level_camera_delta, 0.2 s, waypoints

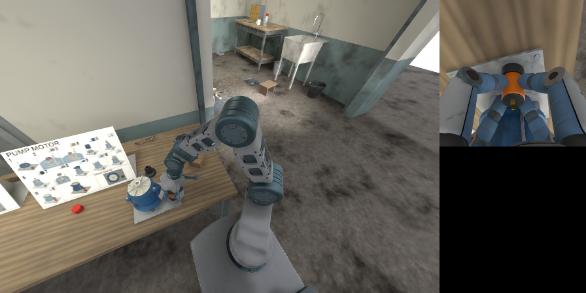R -232 675 313, -29 96 -6, -56 -22 -80, 26, tips 0 -22 156, 23 0 157, 0 23 157, -22 0 157. Base. Camera 733, 0 74 67, 100 0 0

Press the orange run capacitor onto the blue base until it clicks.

R501500500500500500502t500498500i502500500m500502500r498500500 B500500500
